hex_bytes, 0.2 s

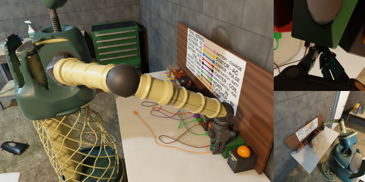R 327 792 713, -1 100 0, 17 0 -99, 13. Base. Camera 850, -4 51 86, 100 9 0

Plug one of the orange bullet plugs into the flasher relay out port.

8457FC7FE800800800FFD800800800
